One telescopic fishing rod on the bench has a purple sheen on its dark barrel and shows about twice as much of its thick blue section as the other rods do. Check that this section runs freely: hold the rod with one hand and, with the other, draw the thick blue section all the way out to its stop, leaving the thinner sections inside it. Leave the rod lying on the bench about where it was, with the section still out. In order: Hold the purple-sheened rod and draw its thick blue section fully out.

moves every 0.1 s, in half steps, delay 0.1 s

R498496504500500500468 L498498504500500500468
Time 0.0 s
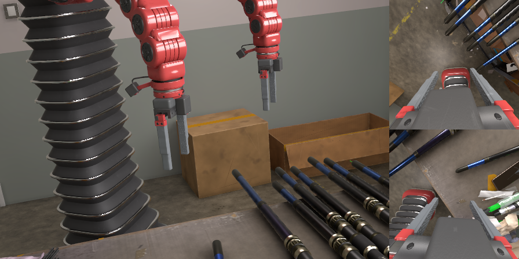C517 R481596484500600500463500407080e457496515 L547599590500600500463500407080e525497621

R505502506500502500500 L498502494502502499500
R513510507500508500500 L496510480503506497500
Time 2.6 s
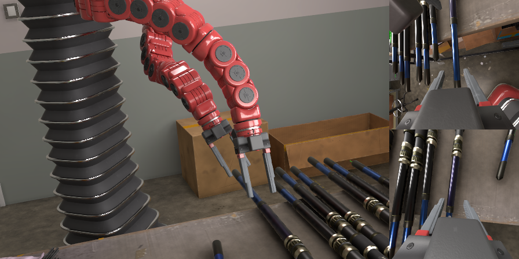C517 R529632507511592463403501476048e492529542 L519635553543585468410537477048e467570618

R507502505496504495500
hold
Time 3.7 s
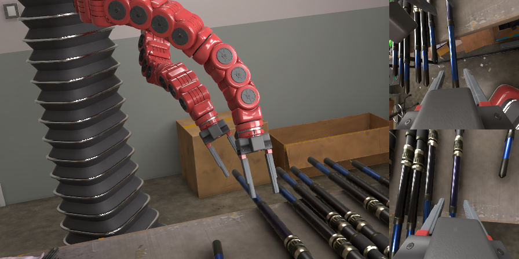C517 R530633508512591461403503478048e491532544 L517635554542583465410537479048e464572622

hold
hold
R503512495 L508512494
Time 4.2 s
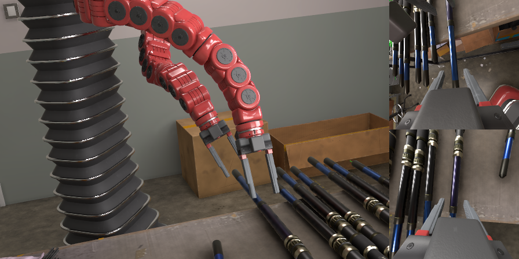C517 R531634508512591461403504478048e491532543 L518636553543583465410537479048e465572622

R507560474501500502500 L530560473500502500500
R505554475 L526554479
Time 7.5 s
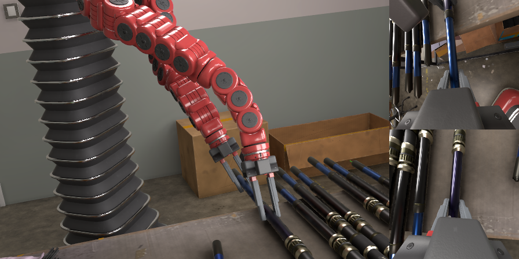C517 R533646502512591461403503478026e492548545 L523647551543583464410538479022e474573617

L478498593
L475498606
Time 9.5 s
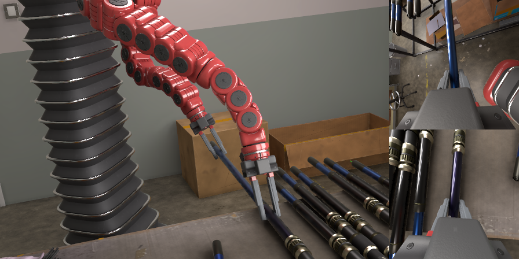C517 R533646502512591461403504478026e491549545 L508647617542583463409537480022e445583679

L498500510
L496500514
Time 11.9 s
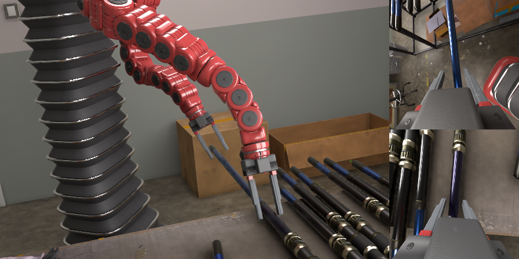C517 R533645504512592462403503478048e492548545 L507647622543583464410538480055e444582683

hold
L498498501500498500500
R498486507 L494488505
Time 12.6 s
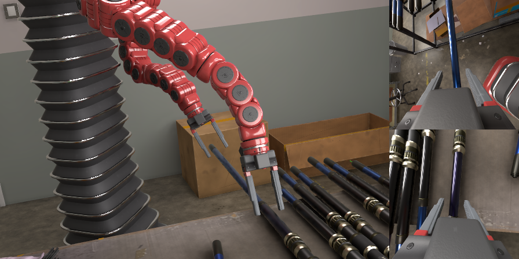C517 R533642505512592462403503478050e491543544 L505644623542583465410537480058e442581684

R486420530500500500500e507402505 L477418478
R487434526e516414513 L484428471
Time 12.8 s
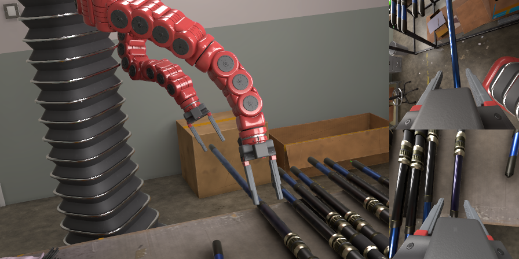C517 R532636508512592462403504478050e491536543 L503638623543583465410538480058e440578685

R488450520e521430516 L490446469
R493468513e519456513 L494466477
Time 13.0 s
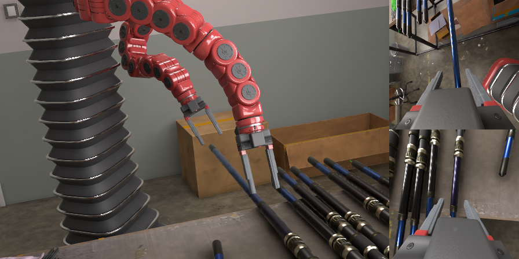C517 R531630510512592462403504477050e492528544 L501631621543583465410538480058e440576683

L496482485
hold
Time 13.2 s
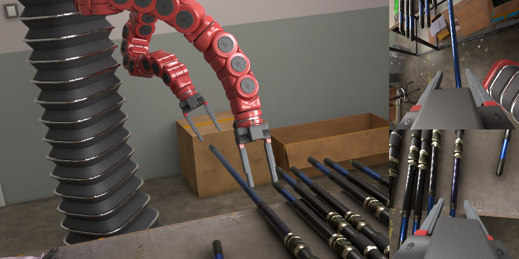C517 R530627512512592462403503478050e494523546 L501628618543583464410538480058e441575682

hold
R498496501
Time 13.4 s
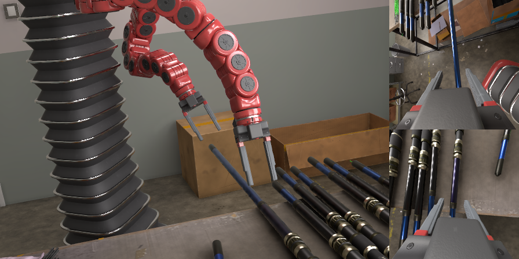C517 R530626512512592462403503478050e494522546 L500627617543583465410538480058e441575681

hold
hold
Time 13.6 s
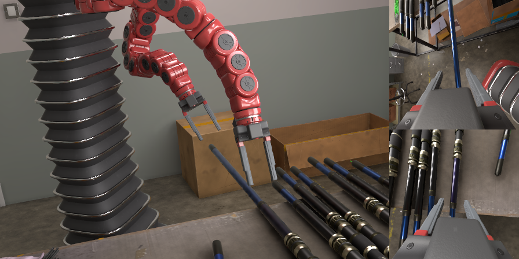C517 R530626512512592462403503478050e494522546 L500627617543583465410538480058e441575681

hold
R498498501
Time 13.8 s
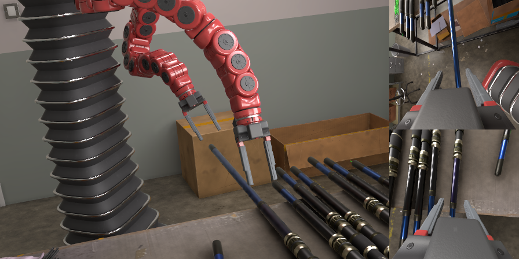C517 R530626512512592462403503478050e494522546 L500627617543583465410538480058e441575681

hold
hold
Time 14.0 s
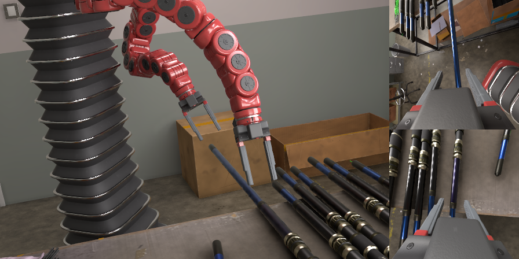C517 R530626512512592462403503478050e494522546 L500627617543583465410538480058e441575681

hold
hold
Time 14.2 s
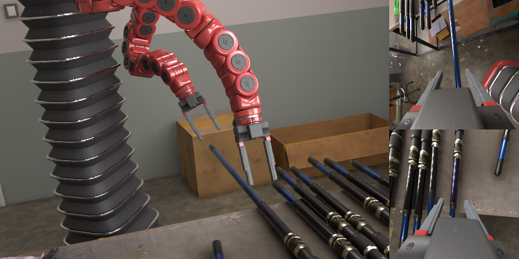C517 R530626512512592462403503478050e494522546 L500627617543583465410538480058e441575681

done
